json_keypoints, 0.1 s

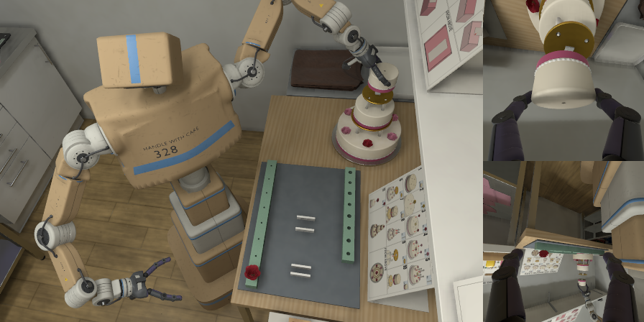R 314 -239 68, 11 86 -50, -99 13 0, 126, tips 0 -74 146, 0 74 147. L 172 742 396, 30 57 -77, -89 47 0, 89, tips 0 54 146, 0 -52 147. Base. Camera 863 -104 1322, -55 20 -81, 48 87 -11
{"right": {"points": [300.8, -342.3, 128.2, 386.5, -248.4, 68.5, 241.6, -230.0, 68.1], "thumb": [0.0, -74.4, 146.1], "index": [0.0, 73.7, 146.7]}, "left": {"points": [136.2, 674.1, 487.8, 124.0, 767.8, 395.9, 220.4, 717.1, 396.0], "thumb": [0.0, 53.6, 146.2], "index": [0.0, -52.0, 146.9]}, "base": [0.0, 0.0, 0.000]}

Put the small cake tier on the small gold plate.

{"right": {"points": [300.7, -342.2, 128.2, 386.4, -248.3, 68.4, 241.5, -229.9, 68.1], "index": [0.0, 73.6, 146.8]}, "left": {"points": [125.2, 681.4, 479.1, 117.9, 771.9, 387.6, 201.7, 729.3, 387.2], "thumb": [0.0, 29.0, 144.4], "index": [0.0, -15.0, 141.9]}, "base": [0.1, -0.1, 0.000]}
